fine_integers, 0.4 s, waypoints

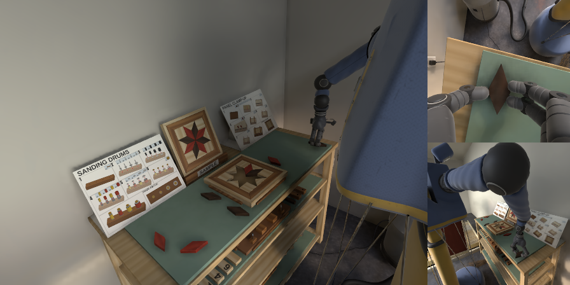R 336 -659 27, 0 0 -100, 7 100 0, 32, tips 0 -29 158, 15 26 160, -15 25 160. Camera 132 752 773, 49 -74 -46, -86 -51 -10
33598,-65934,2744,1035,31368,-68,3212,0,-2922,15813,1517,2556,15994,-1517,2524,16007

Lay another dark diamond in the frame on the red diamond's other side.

33663,-65891,3297,1029,31361,-59,1712,0,-2246,15647,1517,1952,15833,-1517,1920,15850
